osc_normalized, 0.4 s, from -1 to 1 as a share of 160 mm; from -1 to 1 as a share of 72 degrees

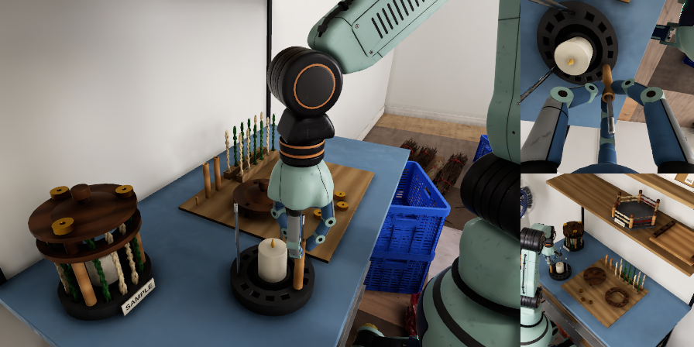R 242 195 930, -4 -2 -100, -95 30 3, 10, tips 0 -12 146, 12 7 146, -11 6 146. Base. Camera 103 558 1258, 44 -77 -47, -87 -50 0

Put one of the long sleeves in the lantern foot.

[0.001, 0.001, -0.052, 0.000, 0.000, 0.000, 1.00, 0.000, 0.000, 0.000, 0.000, 0.000, 0.000, 0.000, 0.000, 0.000, 0.000, 0.000, 0.000]
